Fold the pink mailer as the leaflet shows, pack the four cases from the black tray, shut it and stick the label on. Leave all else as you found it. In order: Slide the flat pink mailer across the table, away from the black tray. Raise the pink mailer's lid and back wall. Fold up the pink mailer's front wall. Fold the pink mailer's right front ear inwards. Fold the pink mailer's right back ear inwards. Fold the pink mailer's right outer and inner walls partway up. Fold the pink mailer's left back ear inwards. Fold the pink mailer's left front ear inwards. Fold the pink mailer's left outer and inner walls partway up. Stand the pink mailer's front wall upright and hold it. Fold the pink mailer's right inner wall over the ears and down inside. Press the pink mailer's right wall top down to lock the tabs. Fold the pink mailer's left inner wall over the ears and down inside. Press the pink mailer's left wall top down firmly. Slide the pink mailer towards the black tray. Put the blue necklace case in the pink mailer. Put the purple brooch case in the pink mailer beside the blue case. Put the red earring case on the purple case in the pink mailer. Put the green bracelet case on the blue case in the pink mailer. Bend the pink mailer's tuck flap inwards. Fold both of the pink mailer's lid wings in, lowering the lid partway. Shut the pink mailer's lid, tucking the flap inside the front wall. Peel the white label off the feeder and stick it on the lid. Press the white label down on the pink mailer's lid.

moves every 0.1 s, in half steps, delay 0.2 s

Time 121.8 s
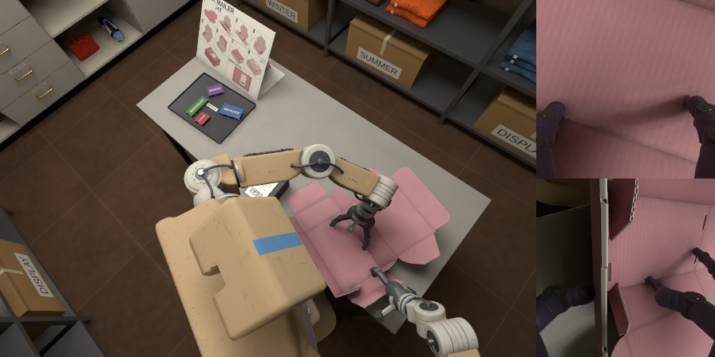C566 R560755271475586543457450575050t500466632i500532631e576679188 L544776315475593472424500565112t500565649i500436650e512687345

R505486487t500501499 Lt500510497i500488496
R501498498498500499500 L496496500i500492497
hold
R496498498
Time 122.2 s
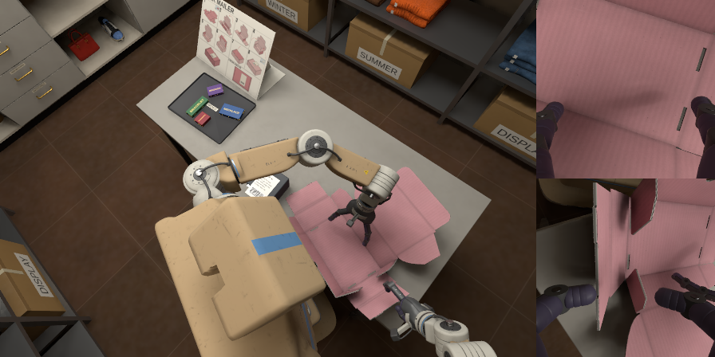C566 R565748262476588541456453576049t500467631i500532631e573673180 L543767317476593472424500565126t500572647i500430648e511681350

hold
hold
L495500502
L492500503
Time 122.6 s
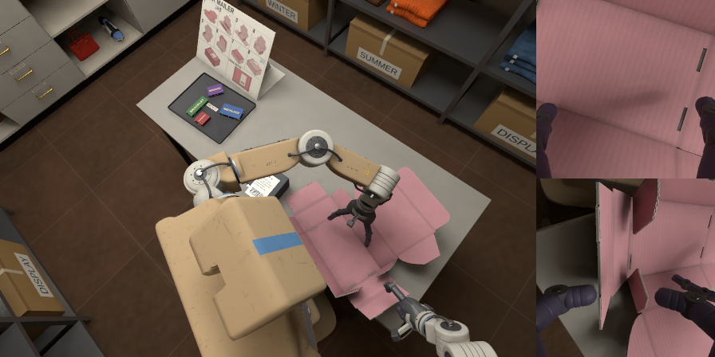C566 R565748261477588541456453577048t500468630i500532631e573673180 L543767317475593472424500565126t500575646i500426647e511681350

L492498503
hold
hold
R497488505489502490500t500499501i500504505 L488498514502512492500t500497500i500503500
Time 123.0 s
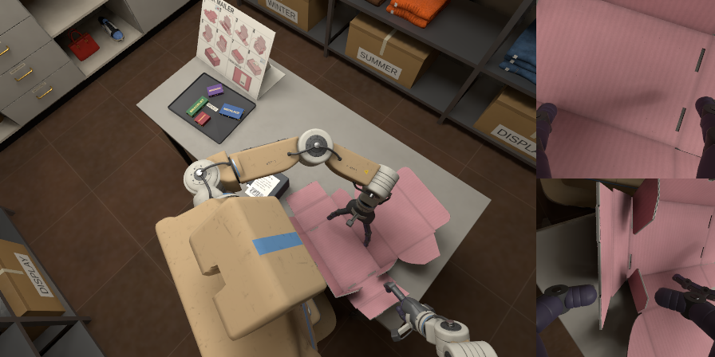C566 R565748261477588541456453577048t500468630i500532631e573673180 L543767317475593472424500565126t500574646i500426647e510681351

R496480512477502479500t500495509i500510514 L484500528504526484500t500488500i500512500
R496476516474502473500t500487515 L480498535504530479500
R496476516474502473500i500508510 L482498531504530479500t500490499i500511499e483478541
R500476513475502474500i500504504 L483498529503530481500t500493499i500511499
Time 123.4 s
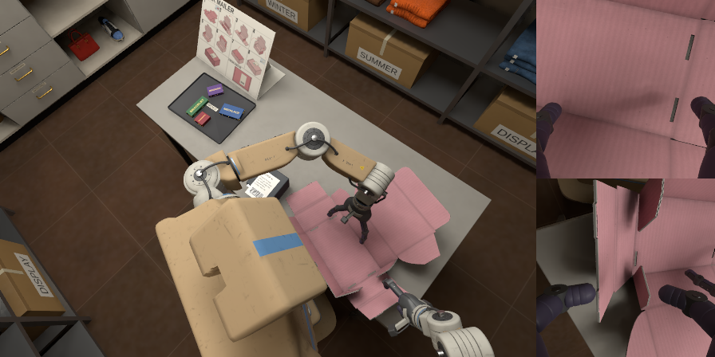C566 R565746262486594531453466581059t500464635i500540640e574669186 L541768321479595476433504574117t500567647i500434647e509680355

R497478514475502474500t500498502e489440596 L483498529505530482500t500494500i500511500
R489488526476502476500i500501501e481442607 L483498529506530480500t500494500i500512500
R479498541481502481500t500499500e470450615 L482498531504530479500t500494500i500513498
R465514563489502487500e468472614 L481500533504530479500t500493500i500512494
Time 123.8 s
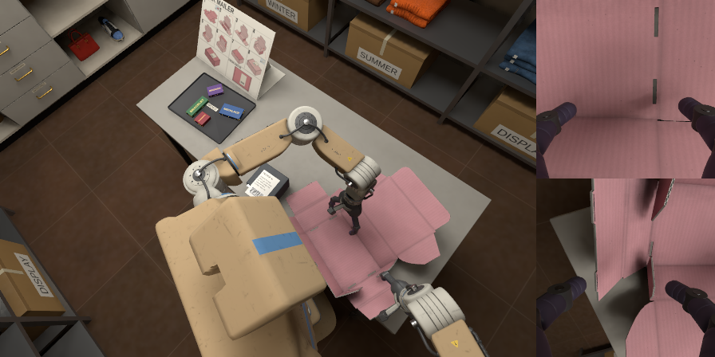C566 R566742265505599514450490586074t500455646i500546646e574658204 L538768328489598483452510587094t500557646i500447646e504676365

R455530578e473506610 L481500533505530482500t500492500i500513488
R453546579e479536597 L484498530505530482500t500492500i500511486
R455558574e476546591 L485498528506530480500t500492496i500504493
R464574556 L483498529505530482500t500492493i500503495
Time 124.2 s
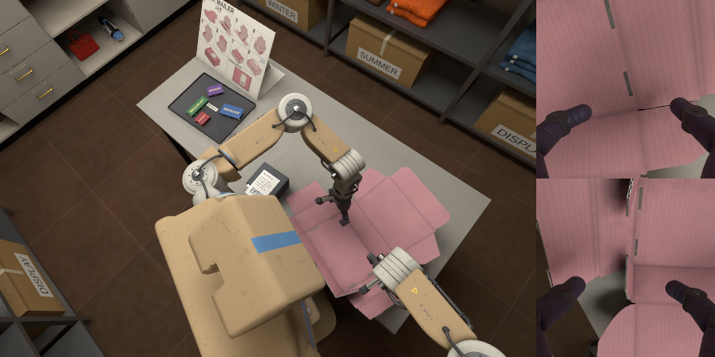C566 R559747279512599506451501587076t500454646i500546647e568652228 L535768335500599487475512596069t500549646i500463638e499673373

R473590540 L483498529503530481500t500492490i500501498
R483602525 L483498529504530479500t500493492
R491598509 L485500528506530480500t500496494
R496566500 L492506529505528482500t500497496
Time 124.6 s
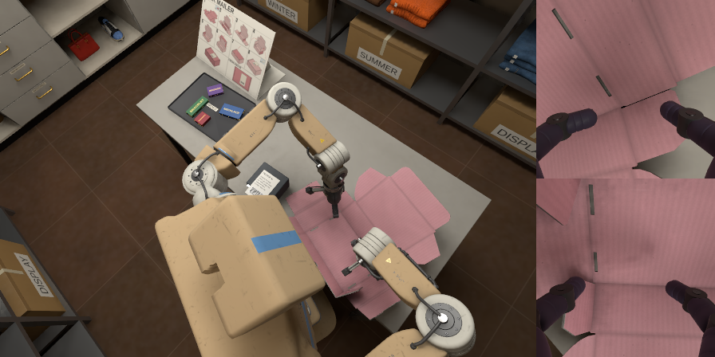C566 R552764291512599506451501587076t500454646i500546647e563664245 L532768342512599489499512599053t500538638i500468631e491672381

R499536497 L501516532504524484500t500497496
R499520497 L524536537503514490500t500498499i500502499
R500518496 L544548536t500498502i500506498
R501514494 L536536523t500500499i500499500
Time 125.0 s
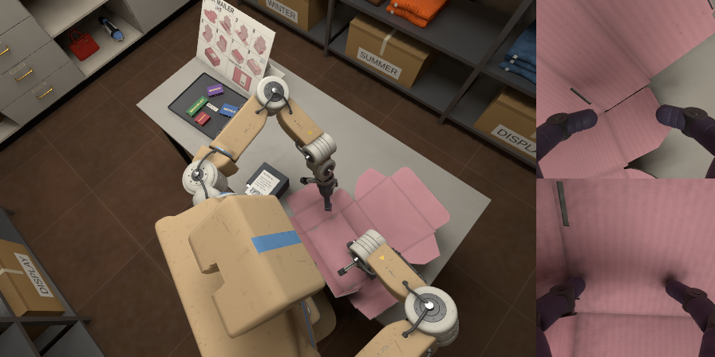C566 R551777292512599506451501587075t500454646i500546646e563676249 L532771349522597489519507598049t500534632i500468631e483673388

Ri500501501 L514512507500500500500t500499497
Lt500500497
Rt500499501
Ri500501502
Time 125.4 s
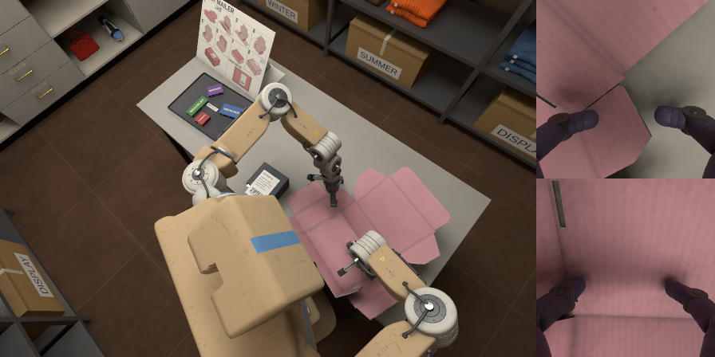C566 R551778292512599507451500587075t500454646i500545646e563677249 L538778353522597488520507598047t500532631i500469630e485679387

Ri500502502
L502496496
L504496493
Rt500498500
L502496496
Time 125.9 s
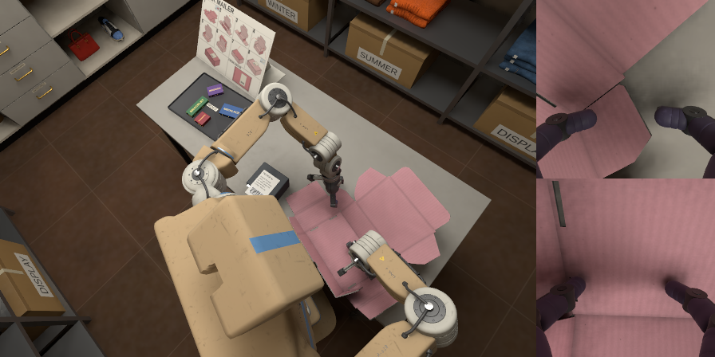C566 R551777292512599507451500587075t500454646i500545646e563677249 L538778353522597488520507598048t500533630i500468631e485679387

Ri500503502
hold
R501514494 L500498496
L510502480500502500500
Ri500504502 L517502464
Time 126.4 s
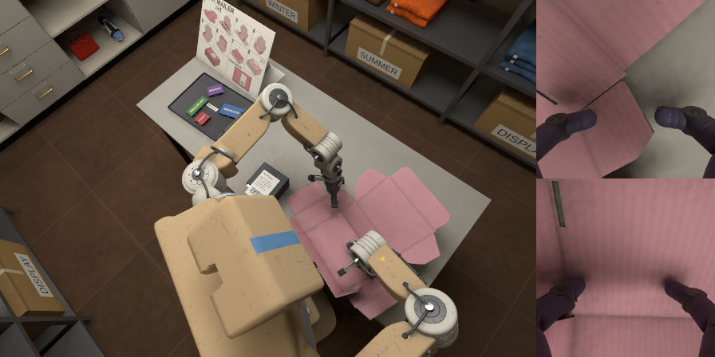C566 R551777292512599508451499587075t500454646i500545646e563677248 L538777353522597488520507598048t500533630i500468631e486679387

L500482460496502498500
Rt500498501 L478458464492502494500e480476517
Ri500504502 L470450462483504489500
Ri500505502 L474454455477504488500
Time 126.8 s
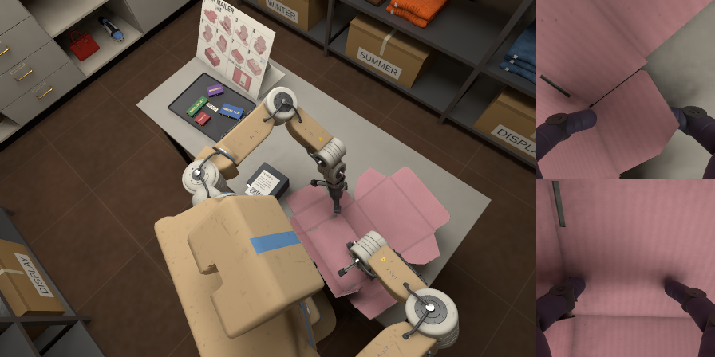C566 R551777292512599508450499587075t500454646i500545647e563677248 L540777347522597487521508597048t500533630i500468631e488679384

L484460444474500489500t500499499
Ri500506501 L495468436474498489500
Rt500498500 L506480431471496490500
L519492433471494492500t500498499
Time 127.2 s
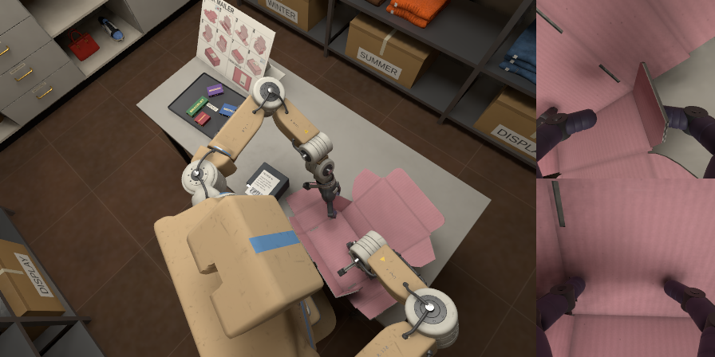C566 R551777293512599508450499587074t500454646i500544647e563677248 L535767338530591473524520595049t500534631i500468631e480677390

Rt500497500i500506501 L528506440470492493500
L536514451470492493500e505546494
Ri500507501 L541520465470492493500
L538522479471490496500
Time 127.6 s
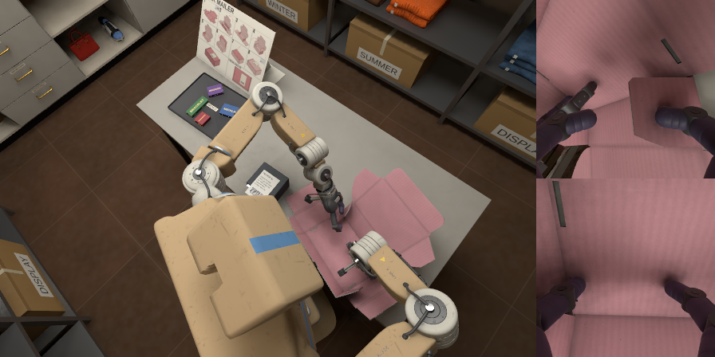C566 R551777292512599508450499587074t500454646i500545647e563677248 L539766323537582456521539590048t500532630i500468631e479684391

L509502491478486507500
L474476498488482519500
Rt500496500 L455464499493480526500
L455464499497480528500t500501501
